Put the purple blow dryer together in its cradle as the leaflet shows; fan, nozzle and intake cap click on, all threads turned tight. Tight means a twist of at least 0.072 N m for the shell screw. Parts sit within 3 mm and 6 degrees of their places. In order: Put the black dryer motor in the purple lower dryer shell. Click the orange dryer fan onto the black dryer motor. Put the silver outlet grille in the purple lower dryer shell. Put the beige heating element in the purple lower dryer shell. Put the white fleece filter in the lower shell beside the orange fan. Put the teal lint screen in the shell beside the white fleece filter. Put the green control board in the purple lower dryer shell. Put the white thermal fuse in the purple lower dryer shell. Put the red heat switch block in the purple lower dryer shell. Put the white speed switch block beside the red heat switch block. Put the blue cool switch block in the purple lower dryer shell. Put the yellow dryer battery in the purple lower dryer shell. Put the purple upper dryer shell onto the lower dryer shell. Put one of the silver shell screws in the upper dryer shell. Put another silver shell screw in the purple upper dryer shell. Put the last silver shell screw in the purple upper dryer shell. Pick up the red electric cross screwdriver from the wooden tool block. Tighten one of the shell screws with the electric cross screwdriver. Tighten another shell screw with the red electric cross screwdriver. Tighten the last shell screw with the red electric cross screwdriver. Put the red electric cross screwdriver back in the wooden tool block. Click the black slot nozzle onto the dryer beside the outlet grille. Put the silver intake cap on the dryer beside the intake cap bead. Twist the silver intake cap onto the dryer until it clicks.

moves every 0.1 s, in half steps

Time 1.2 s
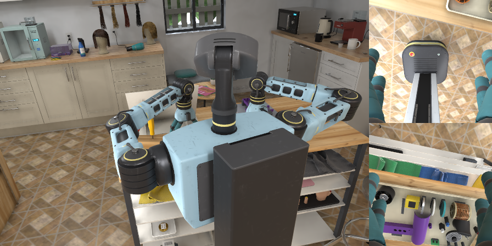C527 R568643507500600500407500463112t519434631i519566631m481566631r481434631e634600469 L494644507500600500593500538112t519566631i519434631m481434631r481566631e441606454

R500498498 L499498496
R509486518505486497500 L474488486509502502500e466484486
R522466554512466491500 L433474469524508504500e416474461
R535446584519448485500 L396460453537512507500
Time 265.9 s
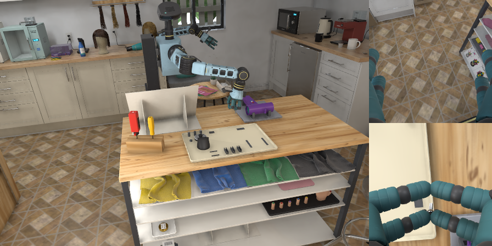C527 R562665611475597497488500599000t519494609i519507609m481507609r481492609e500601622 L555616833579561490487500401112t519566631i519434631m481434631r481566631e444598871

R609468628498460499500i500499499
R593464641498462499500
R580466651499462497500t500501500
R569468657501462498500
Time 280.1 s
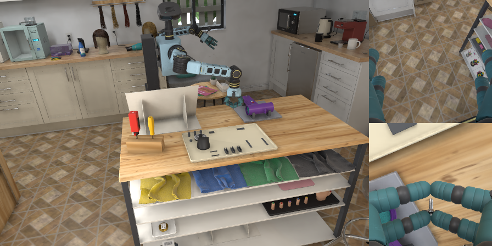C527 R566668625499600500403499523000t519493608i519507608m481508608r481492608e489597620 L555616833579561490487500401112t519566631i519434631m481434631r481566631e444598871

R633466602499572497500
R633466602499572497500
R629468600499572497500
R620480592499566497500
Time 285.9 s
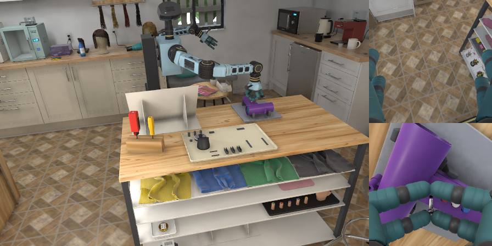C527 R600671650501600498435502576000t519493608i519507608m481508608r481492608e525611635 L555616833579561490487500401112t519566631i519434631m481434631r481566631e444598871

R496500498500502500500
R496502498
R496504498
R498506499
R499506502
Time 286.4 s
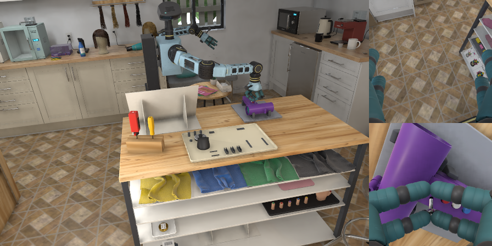C527 R600671649501600498435502576000t519493608i519507608m481508608r481492608e525611635 L555616833579561490487500401112t519566631i519434631m481434631r481566631e444598871

hold
R499502502
hold
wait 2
R498500499
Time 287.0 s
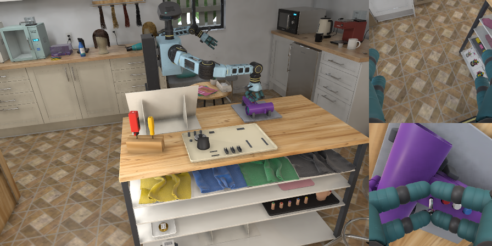C527 R600672650501600498435502576000t519493608i519507608m481508608r481492608e525611635 L555616833579561490487500401112t519566631i519434631m481434631r481566631e444598871

R498504499
R498508499
R498510499
R497512501
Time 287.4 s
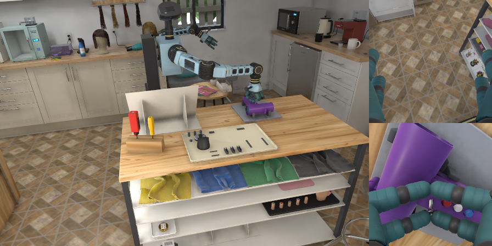C527 R600674650501600498435502576000t519493608i519507608m481508608r481492608e525611635 L555616833579561490487500401112t519566631i519434631m481434631r481566631e444598871

R497512501
R497512501
R498512499
R498510499
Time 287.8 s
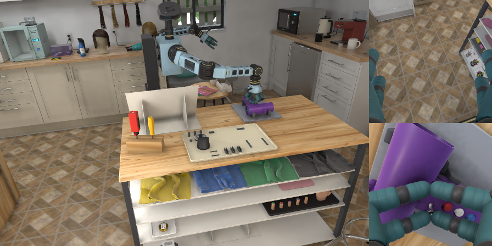C527 R600676650501600498435502576000t519493608i519507608m481508608r481492608e525612635 L555616833579561490487500401112t519566631i519434631m481434631r481566631e444598871

hold
hold
R497500501
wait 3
Rt500499500i500501500m500501500r500499500
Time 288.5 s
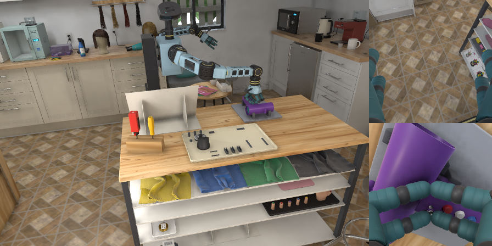C527 R600677650501600498435502576000t519493608i519507608m481508608r481492608e525612635 L555616833579561490487500401112t519566631i519434631m481434631r481566631e444598871

Rt500495501i500505501m500504501r500496501
Rt500493501i500507501m500506501r500493501
Rt500493501
Rt500495500
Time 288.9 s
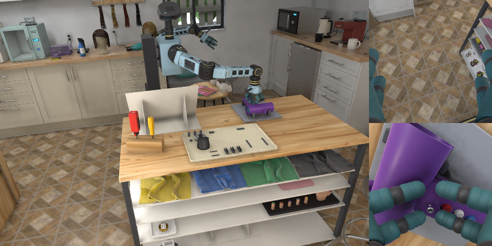C527 R600676650501600498435502576010t519487609i519513609m481513609r481486609e525612635 L555616833579561490487500401112t519566631i519434631m481434631r481566631e444598871

Rt500496501i500502500m500502500
Rt500497501
R498500499502500501500t500497501
hold
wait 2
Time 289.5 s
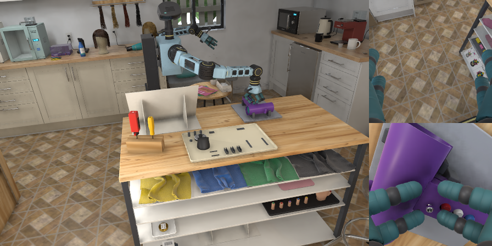C527 R600676650501600498436502576014t519485608i519515609m481515609r481485609e525612635 L555617833579561490487500401112t519566631i519434631m481434631r481566631e444598871

R497474497t500499502
R491450490498504499500
R461444460499520502500t500500501
R425454425500536504500t500502500
